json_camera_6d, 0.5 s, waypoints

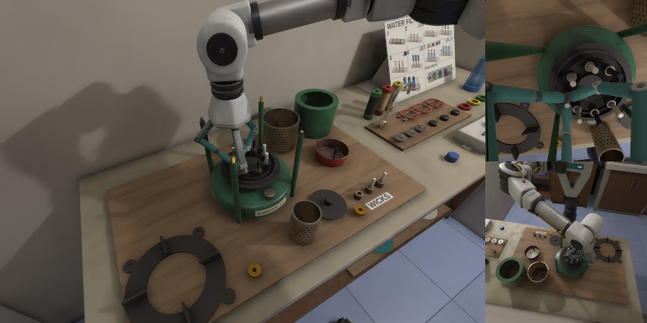R -19 19 582, 4 72 69, 98 11 -18, 7, tips 0 -9 166, 10 5 167, -9 6 166. Camera 1322, -5 -72 -69
{"arm": {"position": [-0.019, 0.019, 0.582], "rotation": [0.208, -0.681, 0.702, 0.977, 0.114, -0.178], "gripper": 0.007, "thumb": [0.000, -0.009, 0.166], "index": [0.010, 0.005, 0.167], "middle": [-0.009, 0.006, 0.166]}}

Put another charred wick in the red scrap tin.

{"arm": {"position": [0.000, -0.030, 0.526], "rotation": [0.425, -0.636, 0.644, 0.904, 0.267, -0.333], "gripper": 0.016, "thumb": [0.000, -0.014, 0.167], "index": [0.012, 0.006, 0.167], "middle": [-0.012, 0.008, 0.167]}}
